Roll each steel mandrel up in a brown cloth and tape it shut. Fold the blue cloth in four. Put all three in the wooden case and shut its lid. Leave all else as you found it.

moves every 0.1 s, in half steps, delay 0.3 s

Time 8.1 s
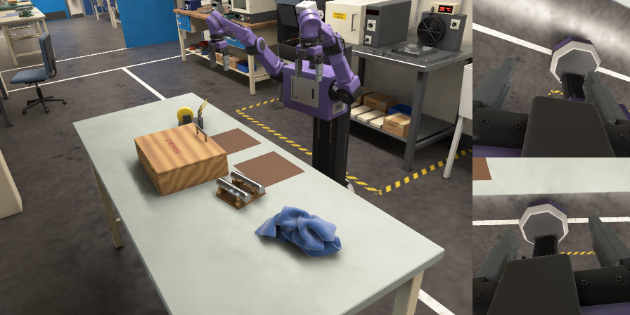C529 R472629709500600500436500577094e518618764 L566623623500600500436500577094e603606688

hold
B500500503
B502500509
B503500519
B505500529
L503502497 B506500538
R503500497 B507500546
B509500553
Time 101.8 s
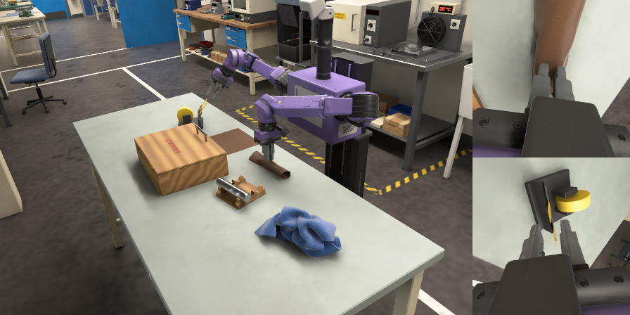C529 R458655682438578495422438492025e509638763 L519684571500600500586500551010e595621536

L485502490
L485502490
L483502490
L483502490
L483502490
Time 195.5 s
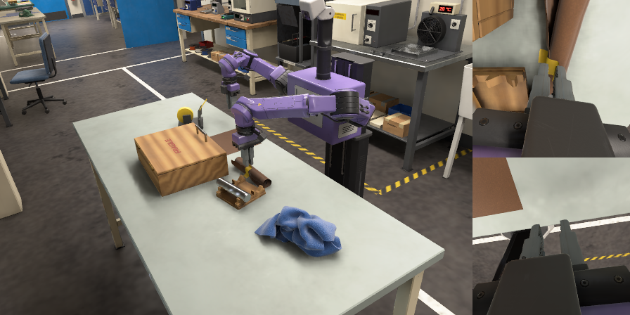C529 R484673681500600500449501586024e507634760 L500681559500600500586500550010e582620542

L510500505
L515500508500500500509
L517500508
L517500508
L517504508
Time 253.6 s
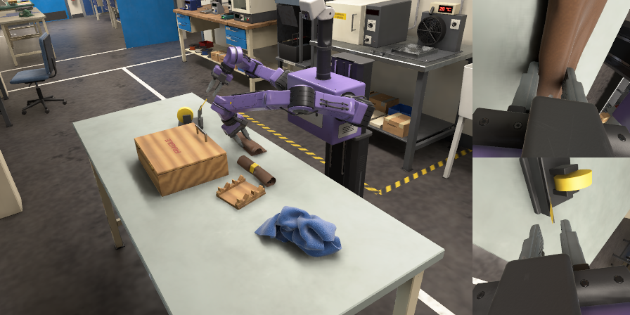C529 R458655693439579494421439493026e514649768 L497689621536591521578458546033e551624572

L504492501497500505500
L507494504
L510494505499500502500
L515494508499500502500
L517494510499500502500
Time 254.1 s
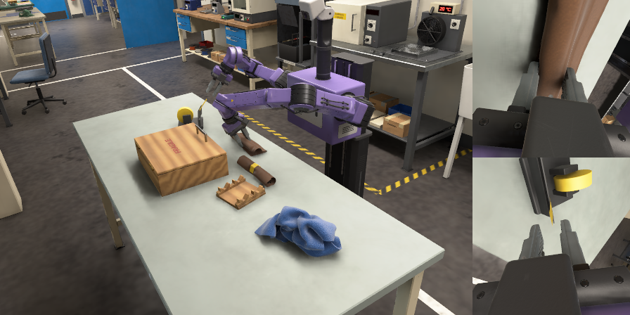C529 R457655693439579494421439493026e514649768 L497689621533593519580462547033e553622571

L520494511499500502500
L519494509
L519494509
L517494510499500502500
L515494510
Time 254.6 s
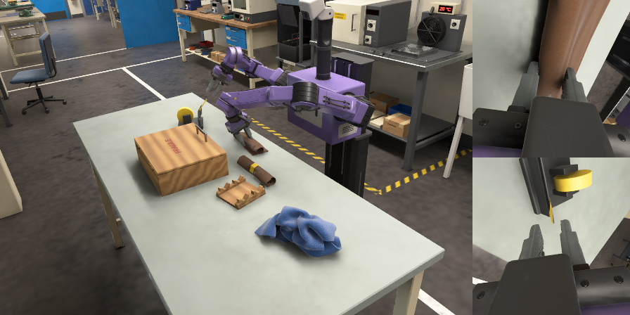C529 R457655693439579494421439493026e514649768 L501689623531594517581465548033e554620570

L515494508
L512494507
hold
L505494503
hold
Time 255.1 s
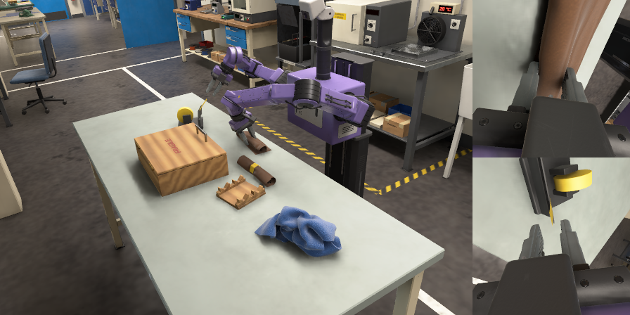C529 R458655693439579494421439493026e514649768 L504689624529594517581466548033e556618570

hold
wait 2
L502494499503500495500
L502492499505500490500
L502490501512500482500
L503488503516500475500
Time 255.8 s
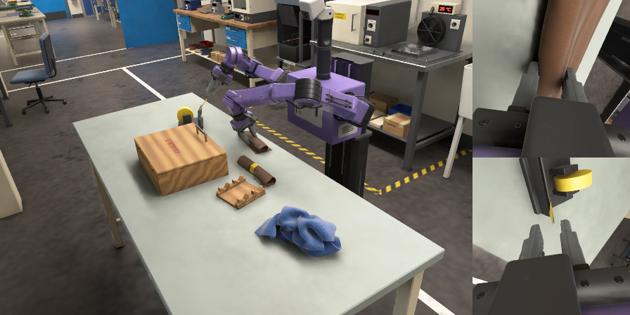C529 R458655693439579494421439493026e514649768 L505689625529594517581466548033e556618570

L505484503518500470500
L505482503520502467500e475544507
L505482503520502467500e476544509
L505484503520500467500e477542513
L505486503516500475500
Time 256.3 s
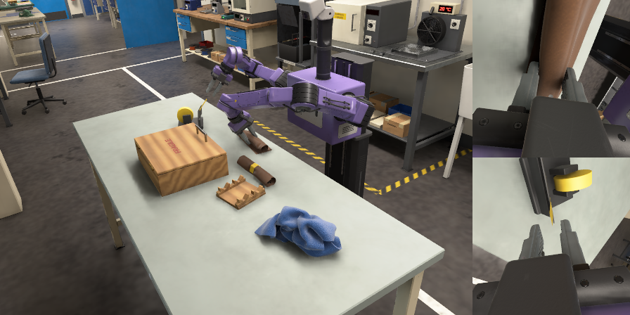C529 R457655693439579494421439493026e514649768 L505688625544586526574449544033e552624571

L503488503511500480500
L505490503
L507494504
L510496505
L514496506
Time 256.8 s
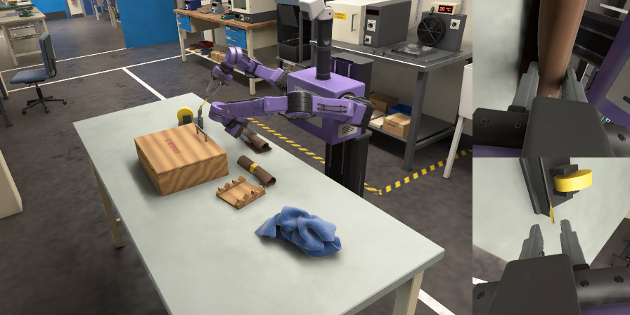C529 R457655693439579494421439493026e514649768 L506685626560572535562431536033e548630573

L517496508
L517498510
L517498510501500498500
L515498508
L512496507
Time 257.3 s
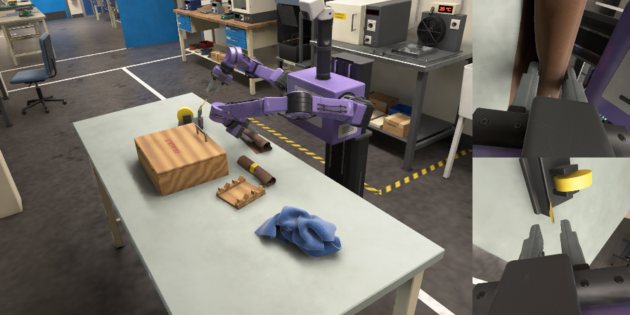C529 R457655693439579494421439493026e514649768 L508686627561571535562430536033e549629572

L510496505
hold
hold
hold
hold
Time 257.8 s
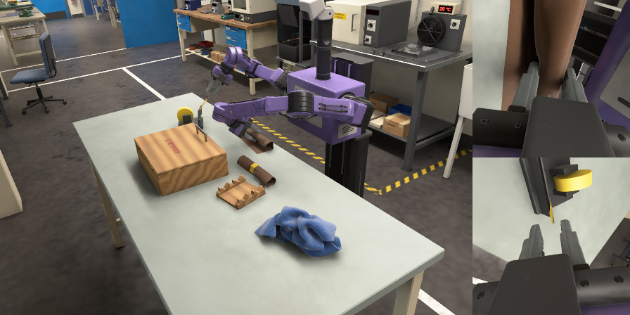C529 R458655693439579494421439493026e514649768 L511686629561571535561430536033e550628571

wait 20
L502494501
L504496501501500502500
L507496504499500504500
L512496505497500505500
L514498506496500507500
L514498506496500507500
L512498507496500507500
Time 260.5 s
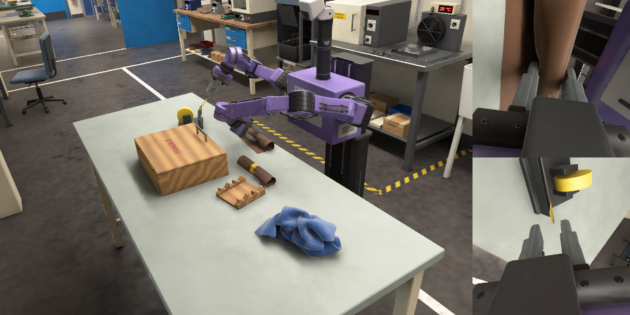C529 R457655693439579494421439493026e514649768 L512686629559573535563431536033e551627570

L512498505496500507500
L512498505495500510500
L510498505493500512500
L510498505493500512500
L507498504493500512500
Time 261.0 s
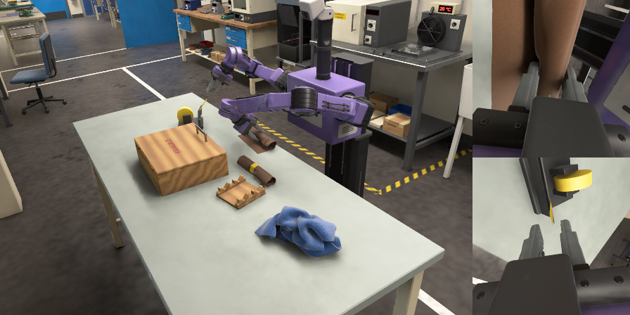C529 R457655693439579494421439493026e514649768 L515687631554578532567437539033e553624568

L507500504492500515500
L507500504492500515500
L507498504492500515500
L507498504492500515500
L507498504492500515500
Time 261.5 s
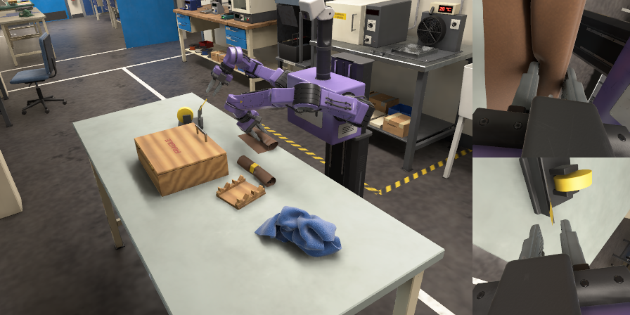C529 R457655693439579494421439493026e514649768 L516688632545585527574447542033e556619568

L509498504490500515500
L509496502490500515500e515482496
L507496502492500515500e513484496
L507496502493500512500
L505498503495500510500
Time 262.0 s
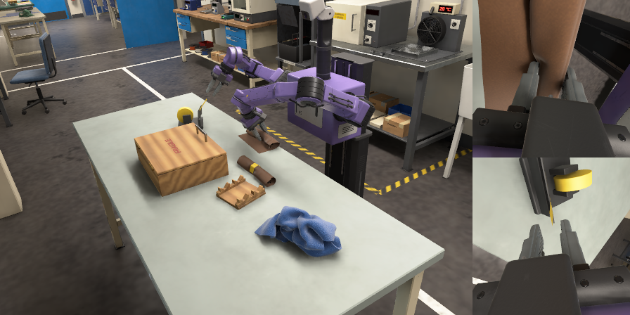C529 R457655693439579494421439493026e514649768 L518689633535592520579460546033e559615568

hold
hold
hold
L499494498
L497496497500498500500
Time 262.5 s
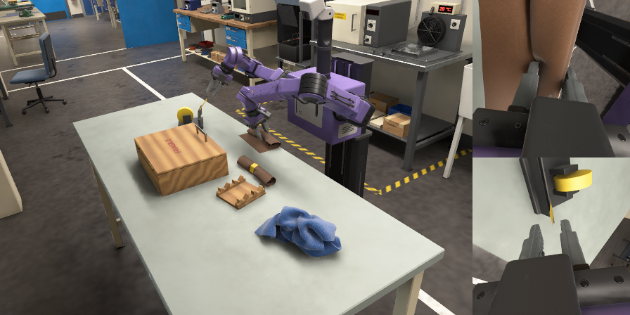C529 R458655693439579494421439493026e514649768 L519689633528594517582467547033e560613568

L495496495
L493498496
L495500495
L497502497
L497504497498500501500
hold
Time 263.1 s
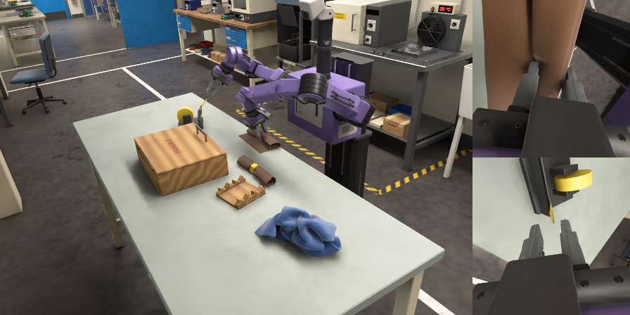C529 R458655693439579494421439493026e514649768 L518689633528594517581467548033e560613568

L495504495
L492504494
L487504491
L485504490
L480504487
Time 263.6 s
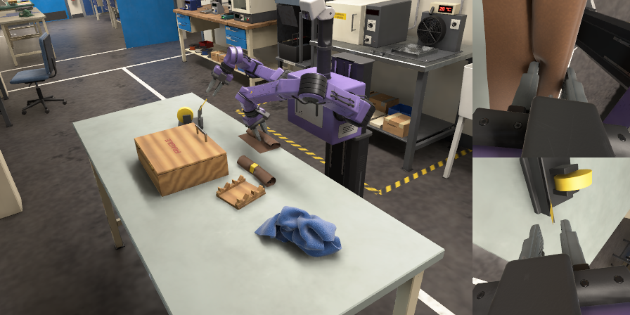C529 R458655693439579494421439493026e514649768 L517689632528594517581467548033e560613568

L480504487
L480504487
L482504488
L487504489
L490504493
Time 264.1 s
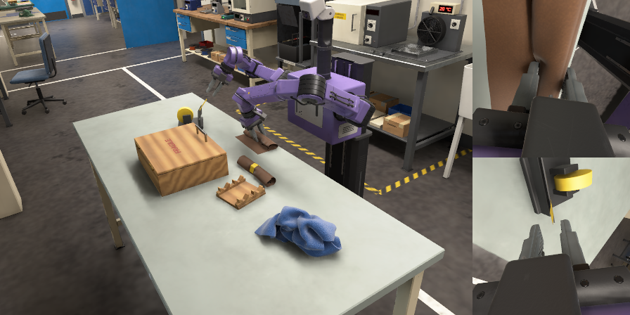C529 R458655693439579494421439493026e514649768 L513689630528594517581467548033e559614568

hold
hold
hold
R498502499 L499500498497500505500
R496506499 L499498498496500507500
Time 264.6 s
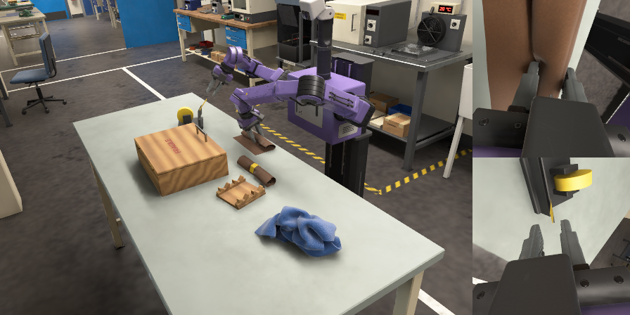C529 R458655693439579494421439493026e514649768 L512689629528595517581467548033e558615568

R491512498 L500496500493500510500
R487516499 L502502499491500513510
R485520498 L502502499495500510509
R483522499 L502502499497500505506
R482524497 L499498498
R480524497502500499500 L498496499499500502507
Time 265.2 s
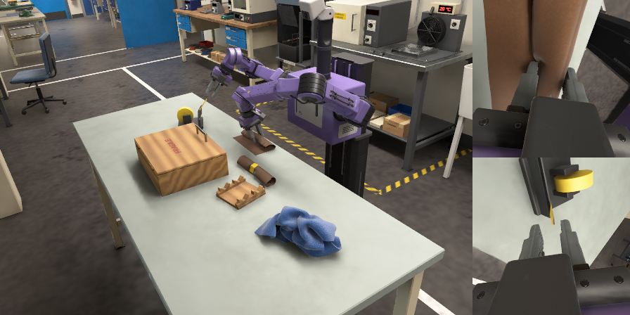C529 R456657693439579494421439493026e514650768 L512689629522597513583475549043e560612569

R482522497 L495494497496500507500
R485520498 L495492497493500512500
R489516499
R492510500 L498496499496500507500
R496506499
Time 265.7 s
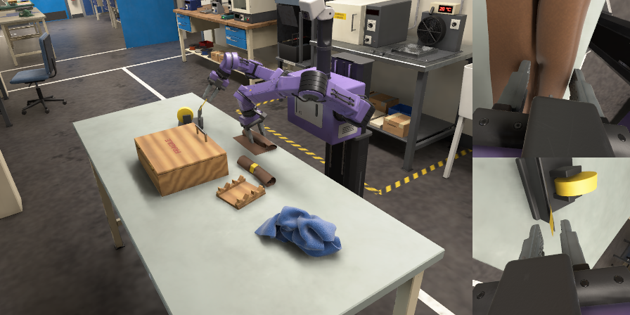C529 R452662692440579495421439492026e514650768 L511689629518598511584479550054e561610569

hold
hold
hold
R500500500500500500495
hold
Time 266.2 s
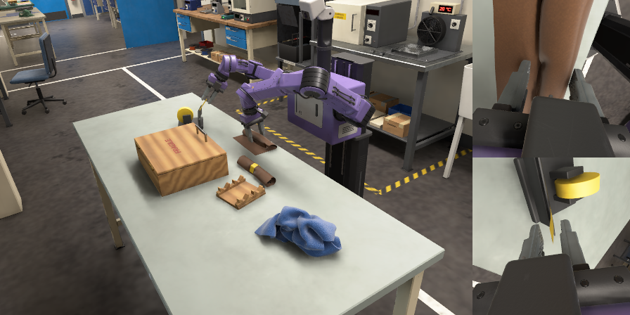C529 R451664692439579494421439492026e514651768 L511688629514599509585484550054e562609570

hold
hold
R500498500500500500492
hold
hold
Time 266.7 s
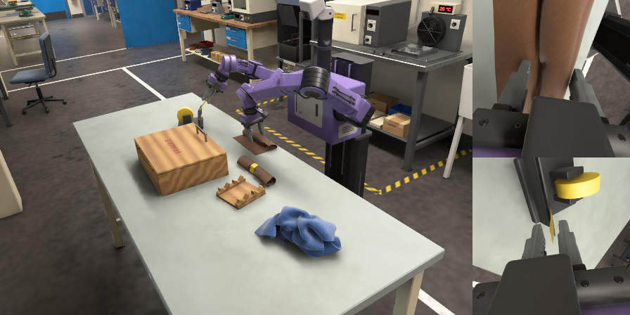C529 R451664692439579494421439492021e514651768 L511688629514599509585484550054e562609570

hold
R502500499500500500494
hold
hold
R500500500
R500500500500500500495
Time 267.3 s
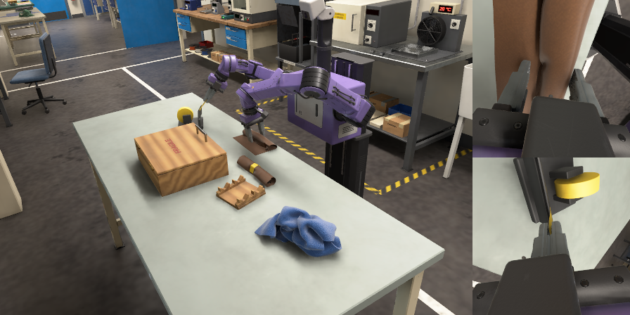C529 R451664692440579494421439492004e514651768 L511688629514599509585484550054e562609570

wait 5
L499500498
hold
hold
L498490501498500501500
L498480501497500503500e504494501
L498470499495500505500
L499468498494502508488
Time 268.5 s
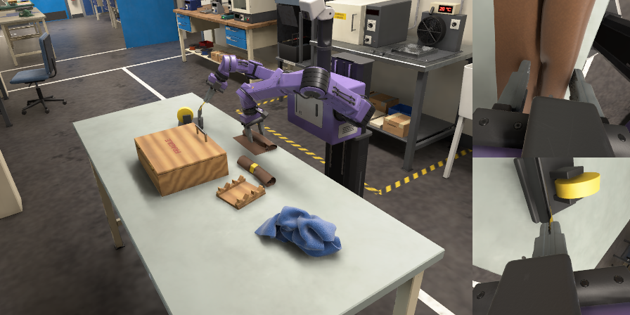C529 R451664692440579494421439492002e514651768 L510688628514599509585484550054e562609570

L504472501495502510500
L510480507493500510473
L520488511495500510500
L525494516495500510489
L530500516495500510500
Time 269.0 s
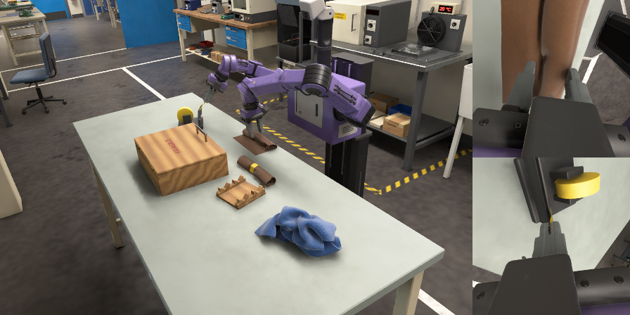C529 R451664692440579494421439492002e514651768 L510683628509599505586490550028e565605571

L530504516496500507495
L527508515497500505500
L522510512497500505500
L513514509499500502500
L507518504
